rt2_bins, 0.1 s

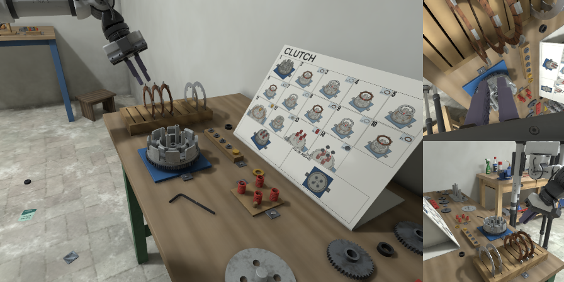R 709 -53 158, -8 -56 -83, 60 -69 41, 12. Base. Camera 71 -459 392, 83 25 -51, 31 -95 5

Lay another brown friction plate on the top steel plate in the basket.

0 136 133 127 140 138 132 227 128 128 128
